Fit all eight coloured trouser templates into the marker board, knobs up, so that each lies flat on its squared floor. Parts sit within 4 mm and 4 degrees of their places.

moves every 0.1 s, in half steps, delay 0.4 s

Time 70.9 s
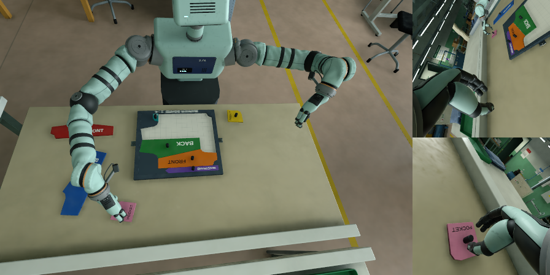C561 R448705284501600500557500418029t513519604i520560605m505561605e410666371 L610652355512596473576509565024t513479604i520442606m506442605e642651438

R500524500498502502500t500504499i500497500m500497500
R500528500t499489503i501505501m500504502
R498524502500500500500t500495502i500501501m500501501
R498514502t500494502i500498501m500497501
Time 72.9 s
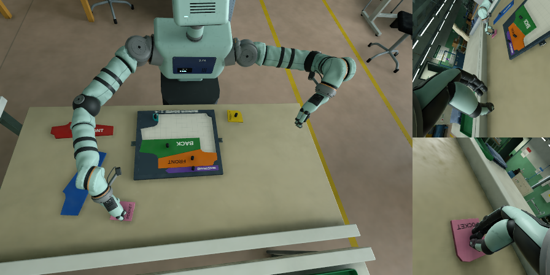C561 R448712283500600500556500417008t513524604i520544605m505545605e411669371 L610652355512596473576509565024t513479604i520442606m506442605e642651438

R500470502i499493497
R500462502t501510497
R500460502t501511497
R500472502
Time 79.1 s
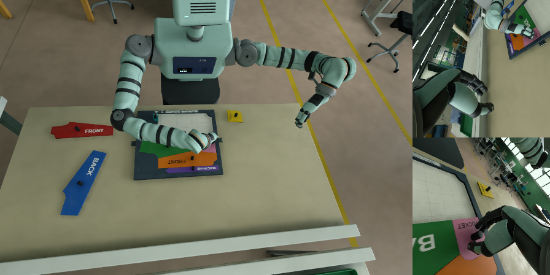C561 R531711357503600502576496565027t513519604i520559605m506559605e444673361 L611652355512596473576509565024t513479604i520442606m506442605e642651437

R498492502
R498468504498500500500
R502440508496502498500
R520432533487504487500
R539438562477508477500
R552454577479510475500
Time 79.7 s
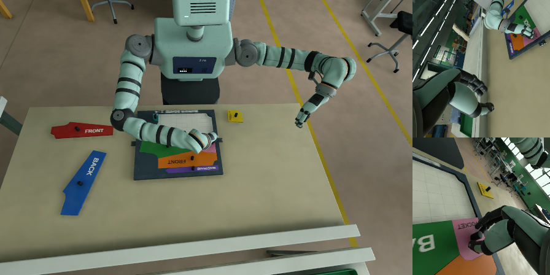C561 R531710357503600502576496565024t513521604i520558605m506558605e445673361 L611652355512596473576509565024t513479604i520442606m506442605e642651437

R560472585489508477500
R564486587499508484500
R566494585504508492500
R568502585510508502500
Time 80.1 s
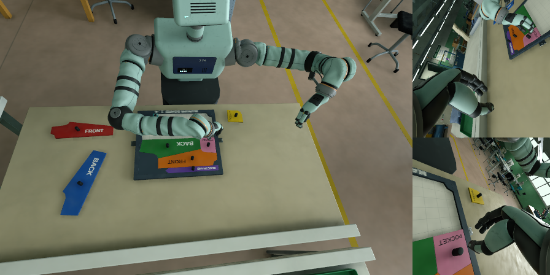C561 R536697364512599492578496563024t513521604i520558605m506558605e444669360 L611652355512596473576509565024t513479604i520442606m506442605e642651438

R568512585516508511500
R562524579517508521500
R553534567515508529500
R536540544509506522500
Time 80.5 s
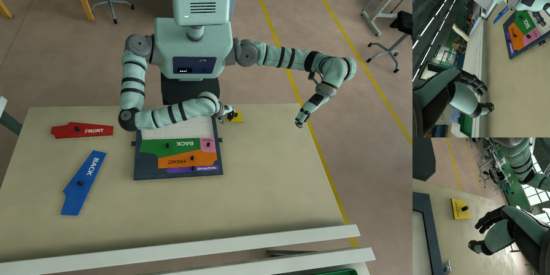C561 R551694382522597487581490558024t513521604i520558605m506558605e454671361 L611652355512596473576509565024t513479604i520442606m506442605e642651437

R517538521505504512500
R504522508502502506500
R498506504500500502500
hold
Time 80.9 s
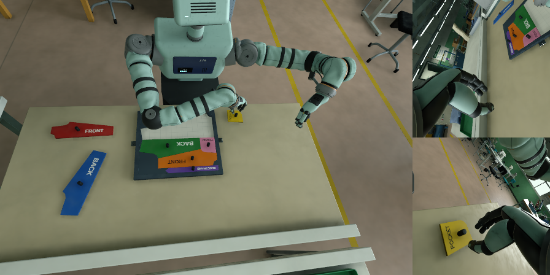C561 R564699398506600497585496552024t513521604i520558605m506558605e475671365 L611652355512596473576508565024t513479604i520442606m506442605e642651437

hold
R498514502
R498530502
R498530502
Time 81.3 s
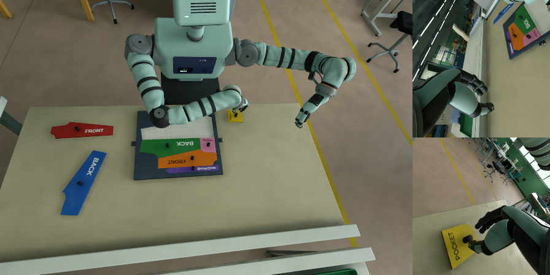C561 R567705401500600500586500550024t513521604i520558605m506558605e479672367 L610652355512596473576508565024t513479604i520442606m506442605e642651437

R498522502t500502500i500497500m500497500
R498512502t500504500i500495500m500495500
R498506502i500495500
Rt500504500i500495500m500495500
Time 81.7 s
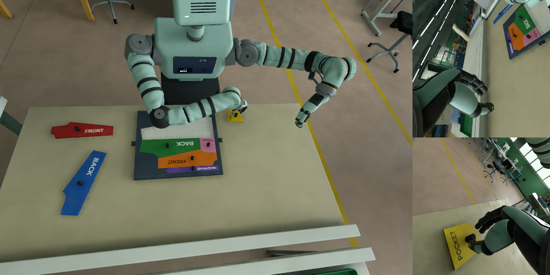C561 R567708401500600500586500550024t513521604i520558605m506558605e479675367 L611652355512596473576509565024t513479604i520442606m506442605e642651437

Rt500503500i500495500m500495500
Rt500503500i500495500m500495500
Rt500504500i500495500m500495500
Rt500504500i500494500m500494500
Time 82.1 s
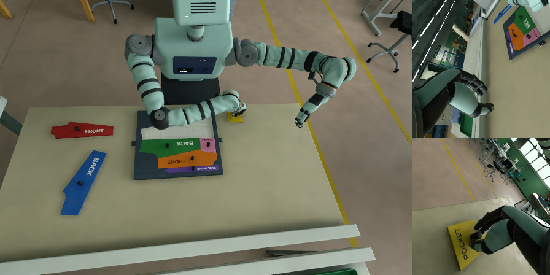C561 R567713401500600500586500550017t513524604i520553605m506553605e478677368 L611652355512596473576509565024t513479604i520442606m506442605e642651437

Rt500499500m499500500
Rt500505498i499498498m499497498
Rt501511497i499497498m499496497
Rt501512497
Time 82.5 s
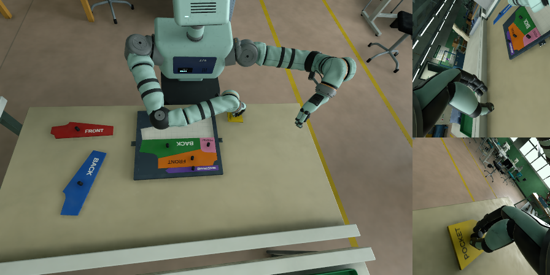C561 R567713401500600500586500550010t513526604i520549606m506549606e478677368 L611652355512596473576509565024t513479604i520442606m506442605e642651437

Rt501510497
R498494502i499495498m500495498
R498492502
R498488502
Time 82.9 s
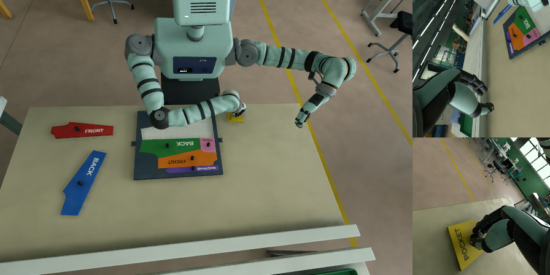C561 R567713401500600500586500550008t513527604i520547605m505547605e478677368 L611652355512596473576509565024t513479604i520442606m506442605e642651437

R498482502
R498476502
R498468502
R498462502
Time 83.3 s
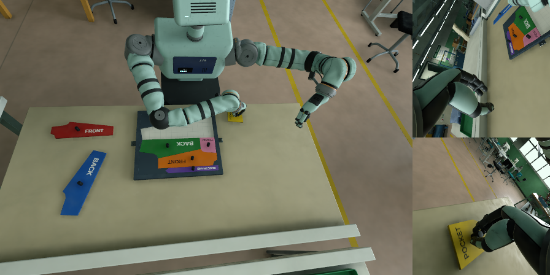C561 R567712401500600500586500550007t513528604i520547605m505547605e479677368 L611652355512596473576509565024t513479604i520442606m506442605e642651437

R498462502
R498476502
hold
hold
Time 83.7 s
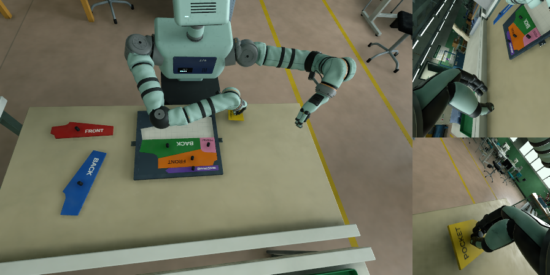C561 R567707401500600500586500550007t513528604i520547605m505547605e479674367 L611652355512596473576509565024t513479604i520442606m506442605e642651437

hold
R498496502
hold
R496496502
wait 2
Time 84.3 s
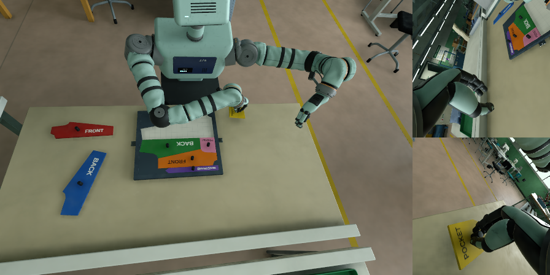C561 R567703401500600500586500550007t513528604i520547605m505547605e479671366 L611652355512596473576509565024t513479604i520442606m506442605e642651437

hold
R492476498500486500500
R484456491500472498500t500508498i499496499m500496498
R469460482500458498500i499497499
R453472472500448500500i499496499
R447482467500442500500t500510497
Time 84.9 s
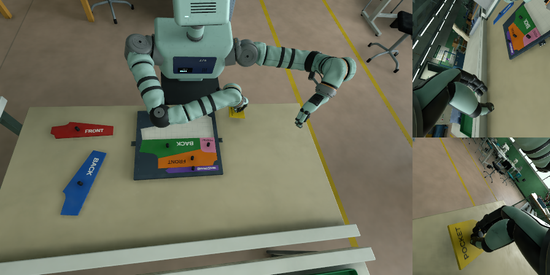C561 R566702401500600500586500552007t513528604i520547605m505547605e479670366 L611652355512596473576509565024t513479604i520442606m506442605e642651437

R447490467500440500500i498495498m499495498
R449496472500440500500
R449498474500440500500
R449500474500438502500
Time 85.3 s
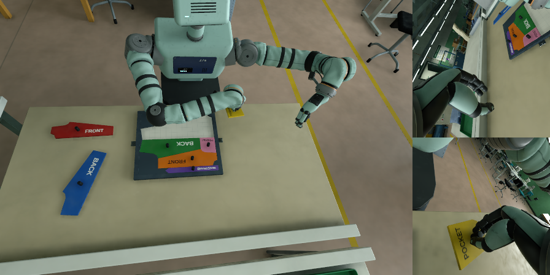C561 R560695397501600500567500574007t513528604i520547605m506547605e476666364 L611652355512596473576509565024t513479604i520442606m506442605e642651437

R449500476500438502500
R447500475500440500500
R445502475500440500500
R443502475500440502500
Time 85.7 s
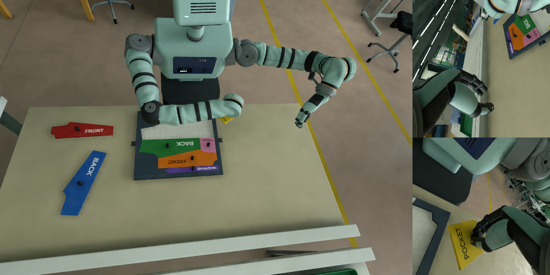C561 R549695390502600500528499596007t513528604i519547605m505547605e473660362 L611652355512596473576509565024t513479604i520442606m506442605e642651437

R441504475498440502500
R447518479498444500500
R457536484500452502500
R474546491500472502500
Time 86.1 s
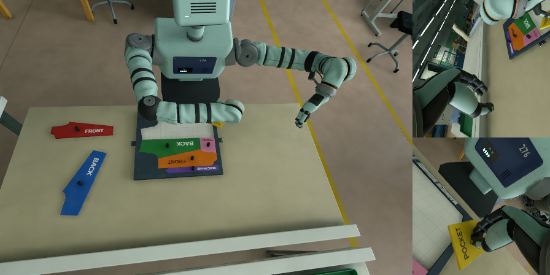C561 R538695385502600502482499598007t513528604i519547605m505547605e472652362 L611652355512596473576509565024t513479604i520442606m506442605e642651437

R490544498e506528500
R496526502498498500500e504524500
Rt500508498i500496499m500496499
Rt500507498i500497499
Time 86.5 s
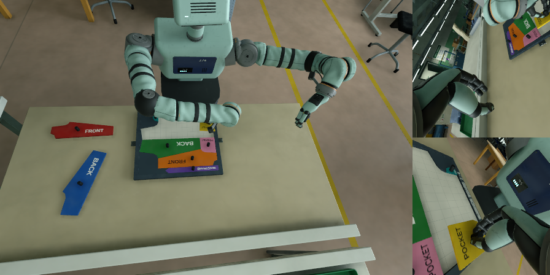C561 R527701379501600502442499581007t513528604i519547605m505547605e472647362 L611652355512596473576509565024t513479604i520442606m506442605e642651437

Rm500497498
R498498502
R498504502500500502500
R498512502500498504500
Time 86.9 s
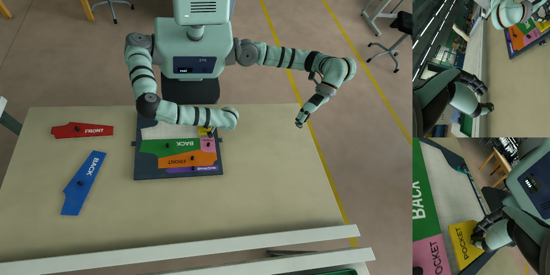C561 R526707379501600502440499580007t513528604i520547605m505547605e472650362 L611652355512596473576509565024t513479604i520442606m506442605e642651438

R498512502
R498510502
R498508502
R500504502
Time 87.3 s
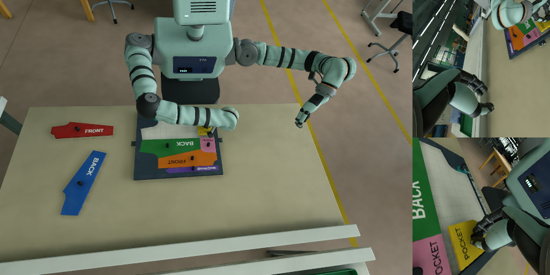C561 R526707379501600502440499580007t513528604i520547605m505548605e472650362 L611652355512596473576509565024t513479604i520442606m506442605e642651438

R504500498
R510498492
R512498493
R508498494
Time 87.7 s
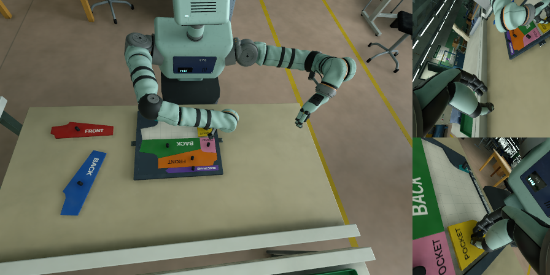C561 R526711379499600502440498580007t512528604i520547605m505548605e473651362 L611652355512596473576509565024t513479604i520442606m506442605e642651438

R504498498
R500500500t500504499m500496499
Rt500501500i499498500m500498500
Rt500499500i499500500m500500499
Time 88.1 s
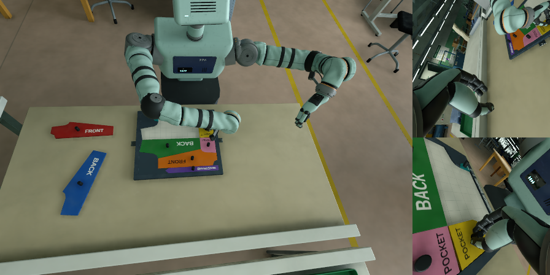C561 R529711378499600502440498580007t513529604i520547605m505548605e476651363 L611652355512596473576509565024t513479604i520442606m506442605e642651438

Rt500498500i500501500m500501500
Rt500497500i500501499m500502499
Rt500497500i500502499m500502500
Rt500494500i500507499m500507500
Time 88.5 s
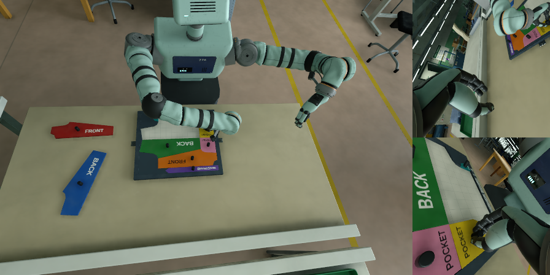C561 R529711377499600502440498580007t513529604i520548606m505549606e476651363 L610652355512596473576509565024t513479604i520442606m506442605e642651438

Ri500509500m500508500
Ri499508500
Ri500503500m500502500
hold
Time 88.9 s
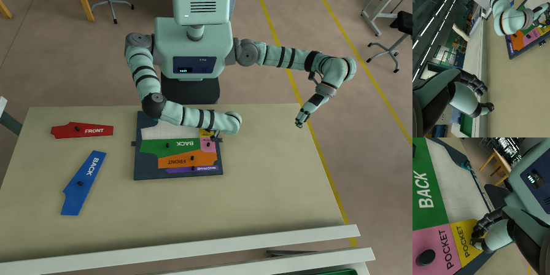C561 R529711377499600502440498580015t513525604i520552605m505552605e476651363 L611652355512596473576509565024t513479604i520442606m506442605e642651438

Ri500499500
Ri500499500
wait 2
R494462500500506500500
R484428491498514498500
R456432462494530492500
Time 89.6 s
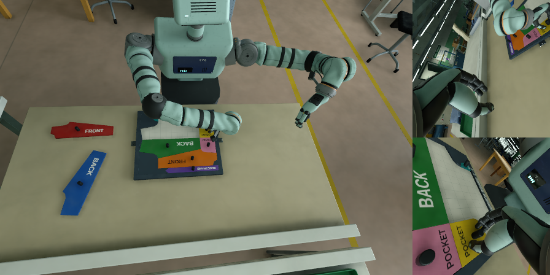C561 R529711377499600502440498580024t513521604i520558605m505558605e476651363 L611652355512596473576509565024t513479604i520442606m506442605e642651438

R425450436491546488500
R409466428489556487500
R405476429487558487500
R405482439487558487500
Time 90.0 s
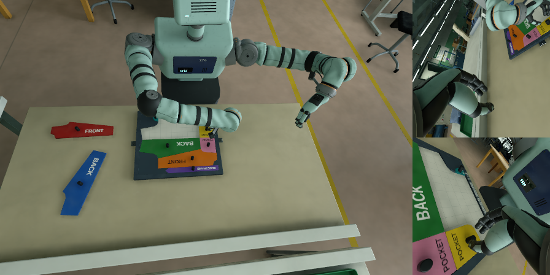C561 R525700373502600499450502587024t513521604i520558605m505558605e467646361 L611652355512596473576509565024t513479604i520442606m506442605e642651438

R407488445487558487500
R404492451489560487500
R402494457492560490500
R402498463496560490500
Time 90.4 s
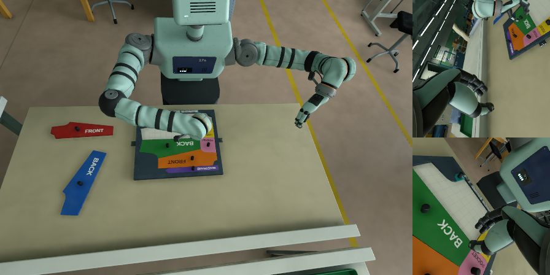C561 R507695359510599488486513598024t513521604i520558605m505558605e444646359 L610652355512596473576509565024t513479604i520442606m506442605e642651438

R401498467498560490500
R401498475500560492500
R401498481500560492500
R398498489500560492500
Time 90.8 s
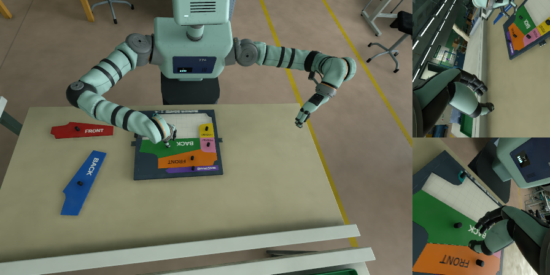C561 R486694348510597476533519592024t513521604i520558605m505558605e416648368 L610652355512596473576509565024t513479604i520442606m506442605e642651438

R398498495502562492500
R398498503502562492500
R399498509500560492500
R399496515500560492500
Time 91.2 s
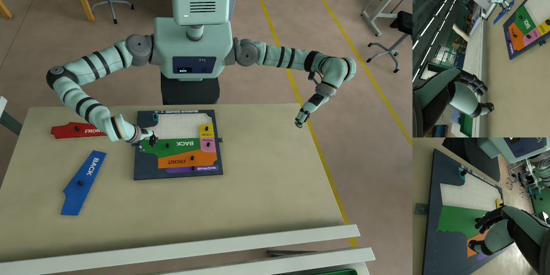C561 R461694342504596472577515562024t513521604i520558605m505558605e391648388 L610652355512596473576509565024t513479604i520442606m506442605e642651438

R399496521502560492500
R401498527506560492500
R400500533508560490500
R398502539510560490500
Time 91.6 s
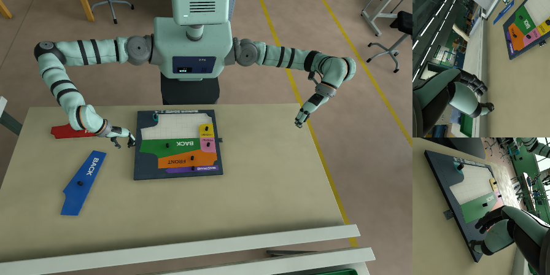C561 R438694344497596473598508520024t513521604i520558605m505558605e380639410 L610652355512596473576509565024t513479604i520442606m506442605e642651438

R398504543514560491500
R400508549517558489500e513470555
R397512553517556489500
R401518557514554491500
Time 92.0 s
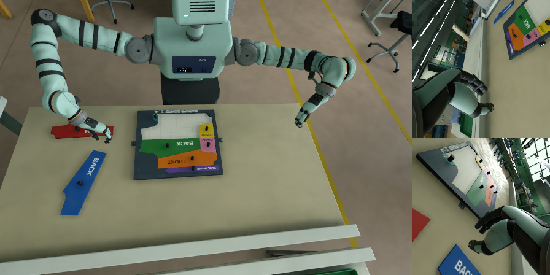C561 R416694351494598481597501474024t513521604i520558605m505558605e382624429 L610652355512596473576509565024t513479604i520442606m506442605e642651437

R409526558512550493500
R436534543508538494500
R465538526506524496500
R487524511504512500500
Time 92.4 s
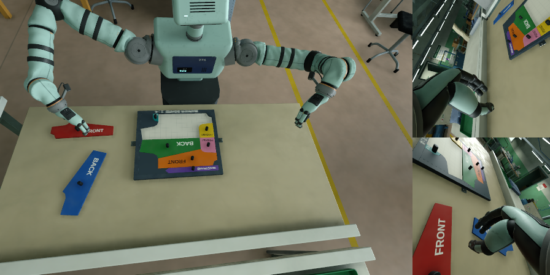C561 R393698363497600495576499435024t513521604i520558605m505558605e385618441 L610652355512596473576509565024t513479604i520442606m506442605e642651437

R498506504
hold
hold
hold
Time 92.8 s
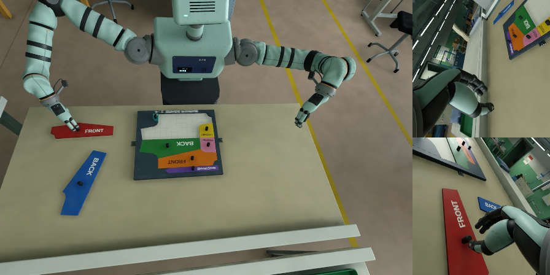C561 R384705370500600500561500421024t513521604i520558605m505558605e385618442 L610652355512596473576509565024t513479604i520442606m506442605e642651437

hold
R502498500
hold
hold
hold
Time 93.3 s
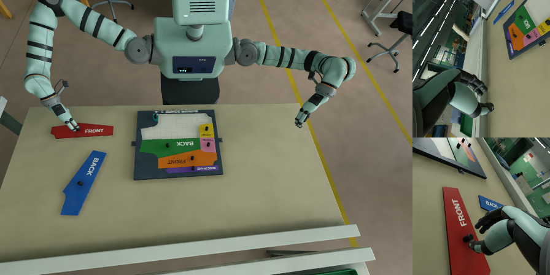C561 R384705370500600500561500421024t513521604i520558605m505558605e385618442 L610652355512596473576509565024t513479604i520442606m506442605e642651437

R500514500
R500528500
R500530500
R500522502t500501500i500498500m500497500
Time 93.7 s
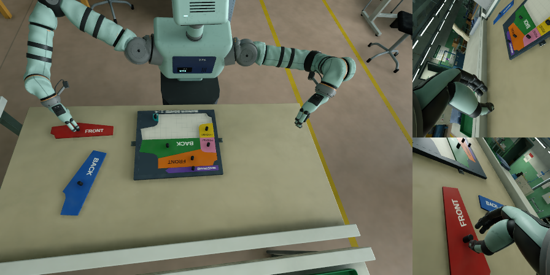C561 R384705370500600500561500421024t513521604i520558605m505558605e385618442 L610652355512596473576508565024t513479604i520442606m506442605e642651437

R500514502t500504500i500496500m500495500
R500504502i500496500m500495500
R502500502i500496500m500495500
Rt500503500i500496500m500495500
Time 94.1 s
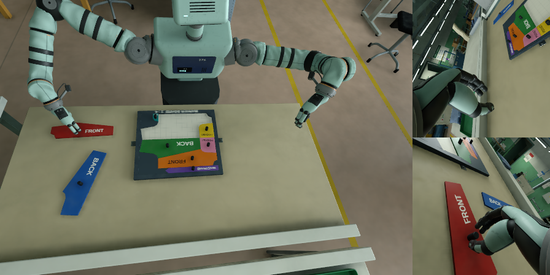C561 R384711369500600500561500421024t513521604i520558605m505558605e384620440 L610652355512596473576508565024t513479604i520442606m506442605e642651437

R500498502500500498500t500503500i500496500m500495500
Ri500495500m500495500
Rt500503500i500495500m500495500
Rt500499500i500495500m500495500
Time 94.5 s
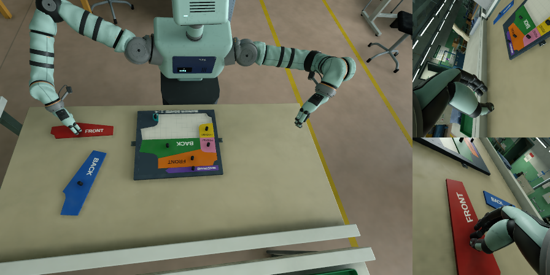C561 R384713369500600500561500421014t513525604i520553605m505551605e383621439 L610652355512596473576508565024t513479604i520442606m506442605e642651437

Rt500502500i499499500m500498499
Rt500508498i499498499m500497498
Rt501515496i498496498m500496497
Rt501516495i499494498m500495497
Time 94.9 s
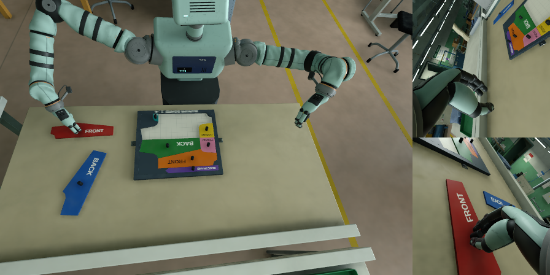C561 R384713369500600500561500421009t513526604i521549606m505547606e383621439 L610652355512596473576508565024t513479604i520442606m506442605e642651437

R500494502t501515495i499492497m499493497
R500492502m499492496
R500488502i498492497
R500482502m500494497
R502474502
R502468502
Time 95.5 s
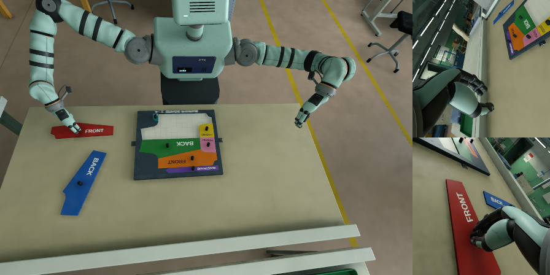C561 R384712369500600500561500421006t513529604i520548606m506546605e383621439 L610652355512596473576508565024t513479604i520442606m506442605e642651437

R500462502e505492514
R500462502
R500476502
R500490502
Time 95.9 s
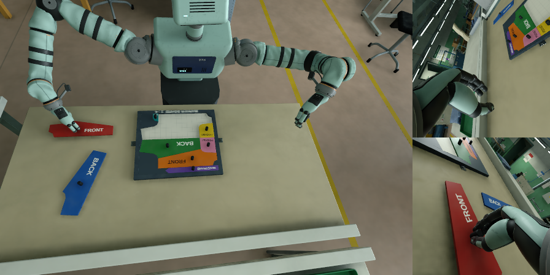C561 R384709369500600500561500421005t513529604i520548605m505545605e384620440 L610652355512596473576508565024t513479604i520442606m506442605e642651437

hold
hold
R512474495498488500500
R531454483498474500500t501512496m500495498
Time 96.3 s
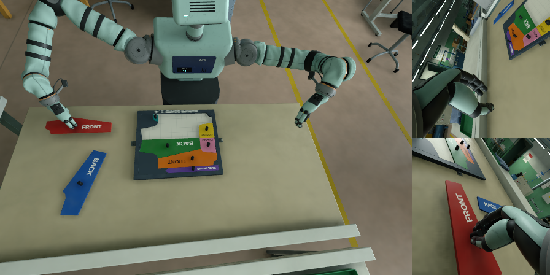C561 R384703369500600500561500421005t513529604i520548606m505545605e385618443 L610652355512596473576508565024t513479604i520442606m506442605e642651437

R560458467500460500500t501511496m500496498
R584474454500448498500i498492497
R592486452500442498500t501510497
R592490458498442498500i499493498
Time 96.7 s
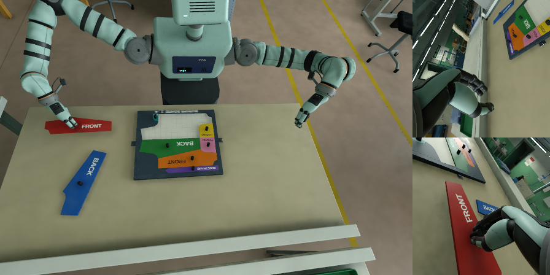C561 R386699368500600499566499425005t513529604i520548606m505545605e386617443 L610652355512596473576508565024t513479604i520442606m506442605e642651437

R592492468498442498500m500497499
R591494476500440498500
R591496482500440498500
R589498486500442496500t500509497
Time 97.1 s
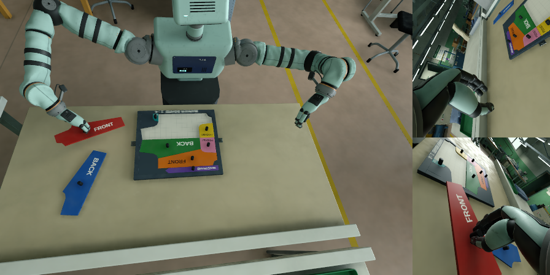C561 R404695358501600500590500457006t513529604i520549606m506545605e383621434 L610652355512596473576508565024t513479604i520442606m506442605e642651437

R586498492498442496500i498492497
R586498498498442498500e520556415
R586498504500442498500e530548413
R586498510500440498500
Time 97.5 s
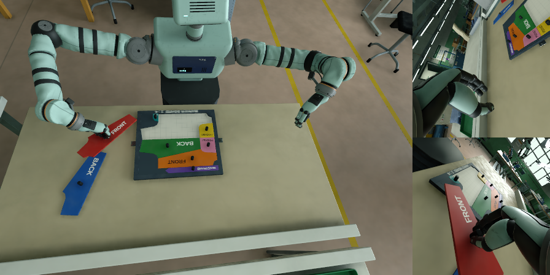C561 R427694352502600501600498507005t513529604i521549606m506545605e380637415 L610652355512596473576508565024t513479604i520442606m506442605e642651437

R583498516500440498500
R583498522502442498500
R581498526502442498500
R581498530500442498500
